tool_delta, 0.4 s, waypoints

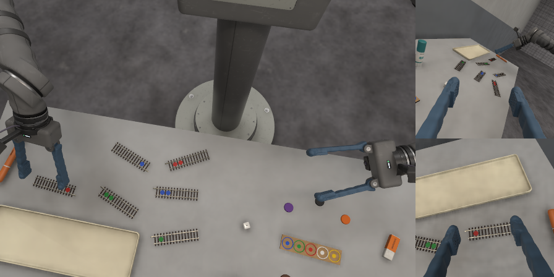R -389 748 124, -16 79 -59, -97 0 26, 84. L 251 682 118, -97 17 -14, -19 -28 94, 84. Camera 838, 1 96 28, 100 -1 0

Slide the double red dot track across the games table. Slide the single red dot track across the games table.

R485510530500501500492 L485517554473472514496
